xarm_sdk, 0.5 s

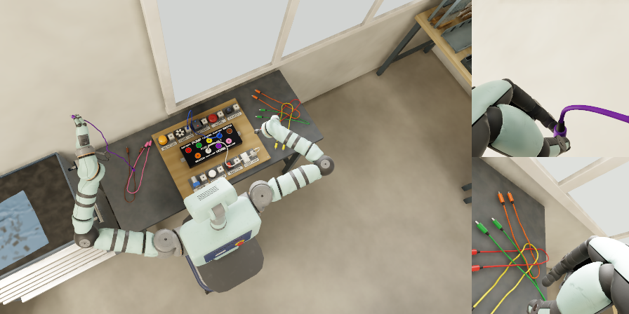R 358 -500 1061, -17 -19 -97, 77 -64 0, 11, tips 13 23 104, 13 55 105, 5 37 63. L 582 307 1485, 96 7 -26, -27 32 -91, 1, tips 13 -30 104, 13 -49 105, 6 -38 53. Base. Camera -148 141 2694, 26 -22 -94, -47 -88 7
right.set_servo_cartesian([358.0, -500.1, 1061.3, -179.8, 14.9, 50.0])
right.set_gripper_position(112)
right.move_thumb(12.8, 22.9, 104.2)
right.move_index(12.6, 55.5, 105.4)
right.move_middle(5.2, 36.7, 62.8)
left.set_servo_cartesian([582.5, 307.2, 1485.0, -106.2, 19.3, -91.5])
left.set_gripper_position(10)
left.move_thumb(13.1, -29.7, 103.9)
left.move_index(13.3, -48.9, 105.3)
left.move_middle(5.7, -37.6, 52.7)
base.move(0.0, 0.0, 0.0)

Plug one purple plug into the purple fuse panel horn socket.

right.set_servo_cartesian([358.1, -500.2, 1061.2, -179.8, 14.9, 50.0])
right.set_gripper_position(111)
right.move_thumb(12.7, 22.5, 104.2)
right.move_index(12.9, 55.8, 105.8)
right.move_middle(5.1, 36.7, 63.1)
left.set_servo_cartesian([582.4, 307.3, 1485.1, -106.2, 19.3, -91.5])
left.set_gripper_position(0)
left.move_thumb(16.3, -51.2, 94.2)
left.move_index(17.4, -27.9, 95.3)
left.move_middle(5.7, -37.7, 52.7)
base.move(0.0, 0.1, 0.0)
